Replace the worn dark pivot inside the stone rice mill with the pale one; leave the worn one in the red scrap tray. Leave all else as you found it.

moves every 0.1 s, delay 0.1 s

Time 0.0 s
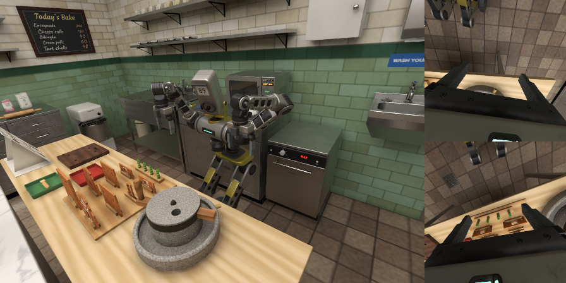C525 R434597499500600500568500427110e436560569 L525608450500600500568500426110e581571492

hold
R500498500 L500498500
R500492500e500492500 L500492500e500492500
R500485500e500484500 L500485500e500484500
R500479500e500479500 L500479500e500479500
R500474500e501479499 L500474500e499478500
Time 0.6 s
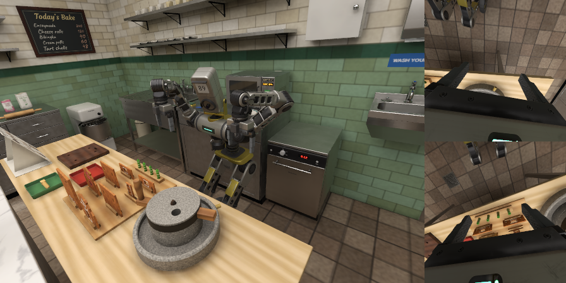C525 R434592499500600500568500427110e436557569 L525603450500600500568500426110e581567492

R500475500e501479499 L500474500e499477500
R500479500e500479500 L500478500e500479500
R500480500e500480500 L500480500e500479500
R500480500e500480500 L500481500e500480500
R500480500e500480500 L500480500e500480500
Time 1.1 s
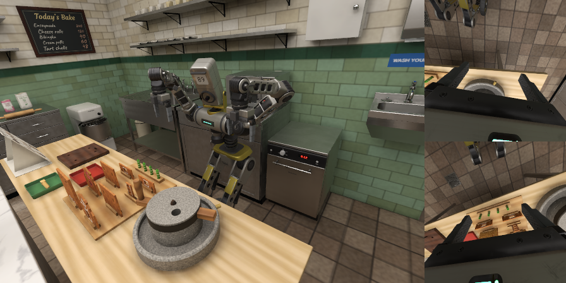C525 R434579499500600500568500427110e436545568 L525590450500600500568500426110e580555492

R500480500e500480500 L500480500e500480500
R500481500e500480500 L500481500e500480500
R500483500e499480501 L500483500e501481500
R500487500e498480502 L500487500e502482499
R500493500e499488502 L500494500
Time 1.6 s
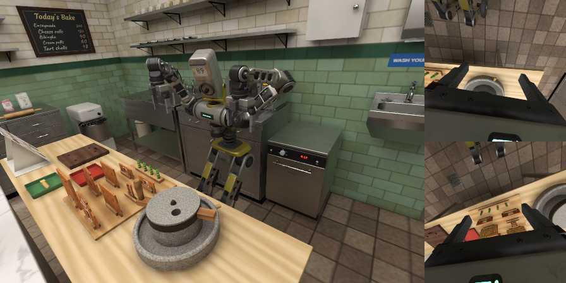C525 R434569499500600500568500427110e436534568 L525580450500600500568500426110e580544492

hold
R500500500
hold
hold
hold
B500500505
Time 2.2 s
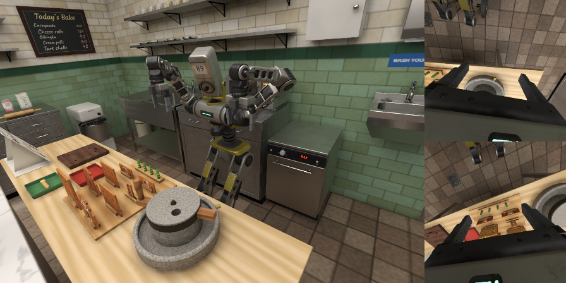C525 R434568499500600500568500427110e436531569 L525579450500600500568500426110e581542492

B500500515
B500500527
L501500500 B500500538
R501500499 B500500548
L501500500 B500500556
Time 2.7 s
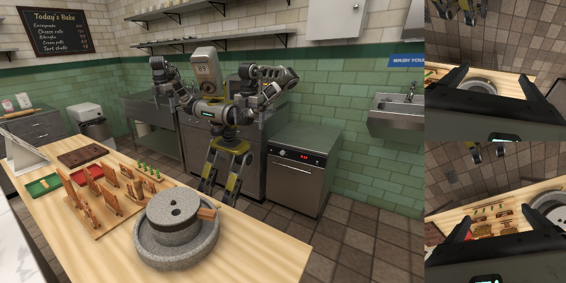C525 R441568492500600500574500433110e436531564 L536579453500600500574500433110e586542498

B500500564
B500500570
L501499501 B500500574
B500500577
B500500578
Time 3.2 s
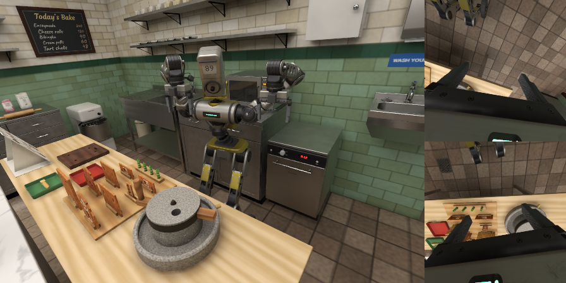C525 R463568478500600500589500455110e440531546 L565579464500600500589500454110e601542520

B500500577
B500500574
B500500570
B500500564
B500500556
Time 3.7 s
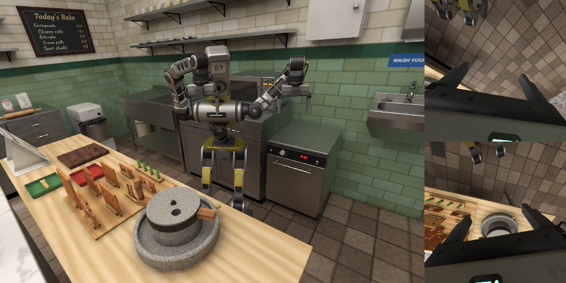C525 R490568470500600500598500481110e449531528 L592579485500600500598500481110e611542549

B500500547
L499500499 B500500538
B500500527
R499500500 B500500515
L499500499 B502500505
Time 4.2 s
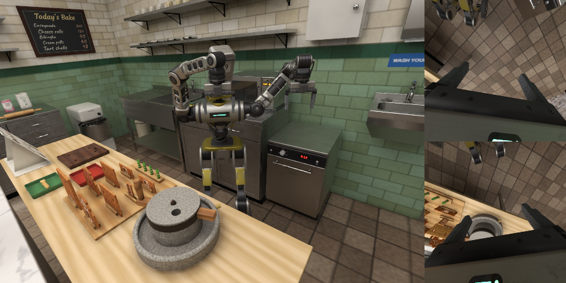C525 R505568468500600500600500496110e456531519 L603579498500600500600500495110e613542567

B512500500
B527500500
B542500501
B551500502
B555500502
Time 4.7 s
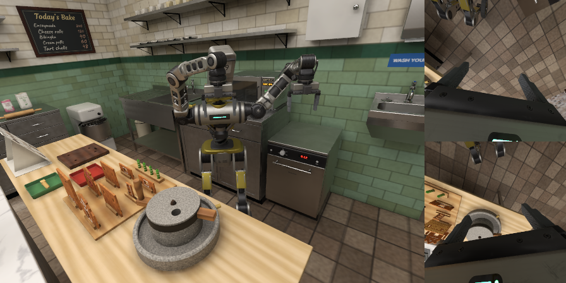C525 R505568455500600500600500496110e456531509 L603579485500600500600500496110e613542557

B554500502
B548500502
B538500502
B523500501
hold
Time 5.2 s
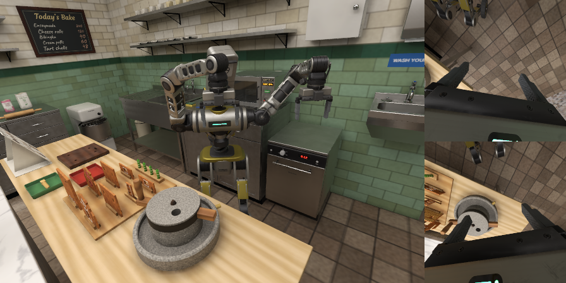C525 R504568429500600500600500497110e456531481 L602579460500600500600500497110e612542531

hold
hold
hold
hold
hold
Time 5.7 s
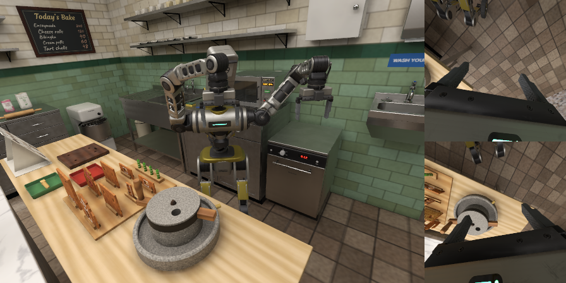C525 R504568429500600500600500497110e456531480 L602579460500600500600500497110e612542529

hold
R497502500500502499500 L500505498499504500496
R494504499500504498500e487500498 L500512495497509500500
R488506498500507496500e477501497 L499522491495518500500
R483510497500510494500e469500499 L498532487492526500492
R478513496499513492500e460502500 L496540483489532501500
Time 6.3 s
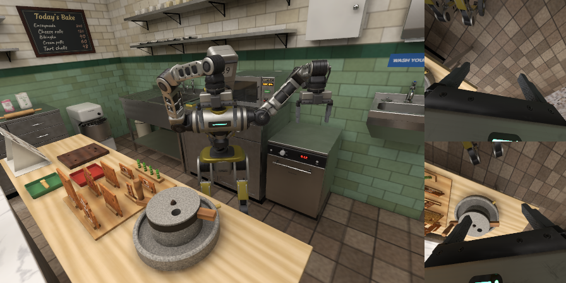C525 R501570429503600500600497491110e450531479 L602584458500600496598499482106e616546529

R475514495498515491500e456504501 L493544479486536501500
R474515495498515491500e455508501 L487545474484538500500
R474514495497515491500e456510503 L480542472483537499492
R473514494497515491500e457513504 L473537470483534498500
R474514495497515492500e461513507 L469531469484530496500
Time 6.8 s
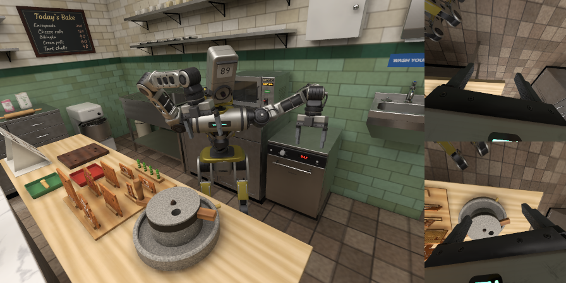C525 R488578427518598493592480466110e427534480 L596607446488596473567488426090e630570526

R478513495497513493500e469510509 L470523473487522495500
R482510496497511495500e474510507 L473516478489516496500
R483508496497510495500e476512505 L475512480490513496492
R482509496497510495500e476513507 L473511479491512496500e499572452
R481510495497510495500e476515508 L470509478491510496500
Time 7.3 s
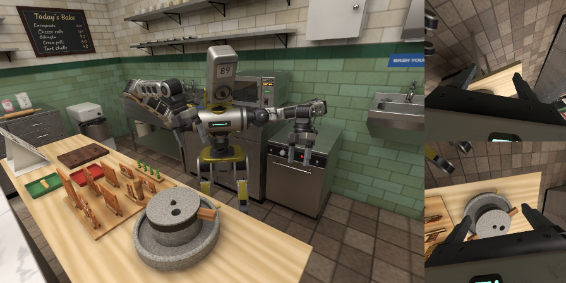C525 R476584424528594481578467447110e410541484 L580619432481588457530464412082e634589511

R480511495496511495500e475517508 L466507477490510495500
R476512495495513494500e473519510 L461507475490510494500e480532455
R473513494494515494500e471523512 L455506472489510494492
R471514493493515494500e473524514 L452504472488509494500
R471514493493515494500e475525515 L451503473488508495500
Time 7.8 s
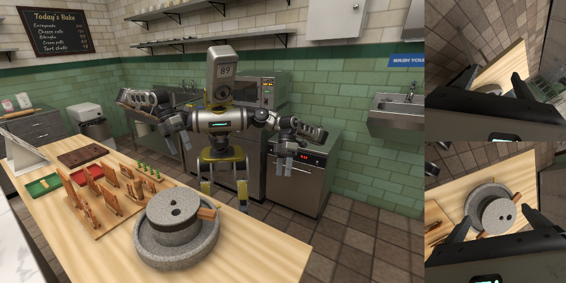C525 R464590422531589466560454434110e395551490 L560623419479581445509446416074e624615484

R471513493493516495500e476527515 L451502474488507496500
R471514493493516495500 L451501474488506496492
R471514493492515496500e481527515 L451500474488505497500
R470514493491515496500e482530515 L451499475489505498500
R470514494491516497500 L451499475489504498500
